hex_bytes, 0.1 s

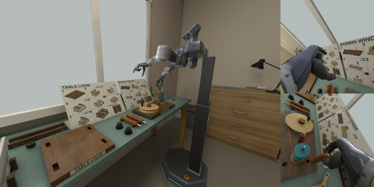R 249 191 1325, 0 100 0, -96 0 -27, 19, tips 15 30 124, 23 64 125, 6 63 125, -10 43 56, -22 42 51. L -22 26 1080, -39 91 13, 91 40 -6, 57, tips 15 2 124, 15 -96 125, 6 -44 74, -10 -40 66, -22 -39 60. Base. Camera 438, 0 21 98, 100 0 0

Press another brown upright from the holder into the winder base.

8497F78517F38077D9F5680080080080080080080080080080080080080080080080080080080080080067F800800800800800800800800800800800800800800800800800800
